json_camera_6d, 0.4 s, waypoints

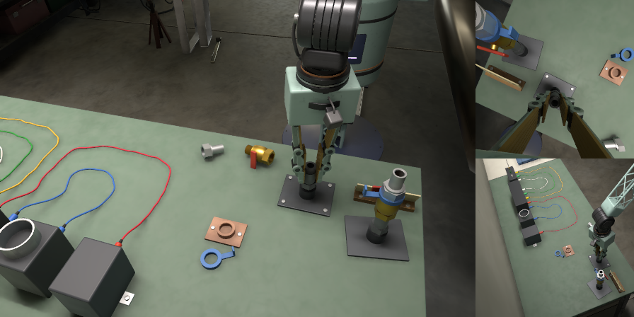R 159 27 797, 5 70 71, -100 5 3, 25. Base. Camera 680, -6 -70 -71
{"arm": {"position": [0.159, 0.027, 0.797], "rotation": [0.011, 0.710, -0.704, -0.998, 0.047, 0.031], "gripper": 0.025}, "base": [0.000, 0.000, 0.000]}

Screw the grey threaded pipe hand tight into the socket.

{"arm": {"position": [0.159, 0.026, 0.797], "rotation": [-0.155, 0.708, -0.689, -0.986, -0.072, 0.148], "gripper": 0.036}, "base": [0.000, 0.000, 0.000]}
